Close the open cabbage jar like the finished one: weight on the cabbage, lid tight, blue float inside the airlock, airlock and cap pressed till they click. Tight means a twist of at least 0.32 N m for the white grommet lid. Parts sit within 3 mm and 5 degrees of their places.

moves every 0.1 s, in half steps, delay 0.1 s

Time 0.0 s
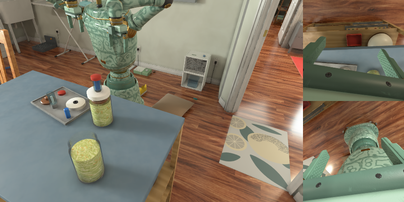C537 R389588552500600501424500566110e330541595 L459596498500600499575500434110e521538536

hold
B501502501
B502507503
R502500499 L502500499 B504514505
B507521507
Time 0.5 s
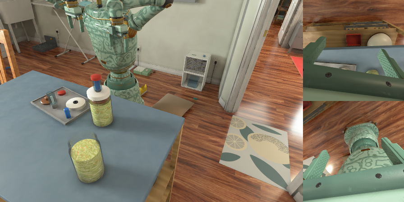C537 R391588550500600501424500565110e332541591 L462595496500600499576499435110e524538534

B510528510
B512535513
B513541515
L502500499 B515546517
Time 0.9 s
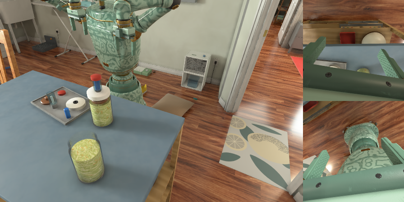C537 R403588532500600501421500562110e341541575 L476596482500600499578500438110e535538524

B516551519
B518556521
B519561523
B520564524
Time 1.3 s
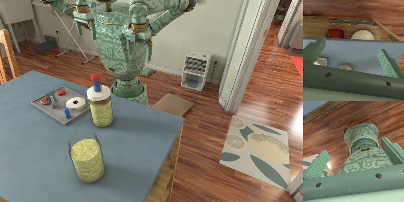C537 R420588512500600501418500557110e357541548 L495596466500600499582500442110e553538509

B521567525
B522569525
B522569525
B522570526
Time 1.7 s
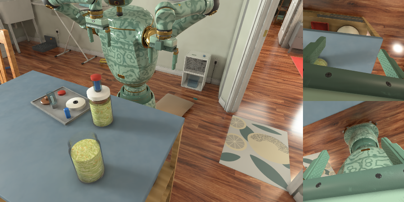C537 R448588482500600501414500550110e379541516 L527596442500600499586500449110e578538492

B522570526
B522569526
B521567525
B520565524
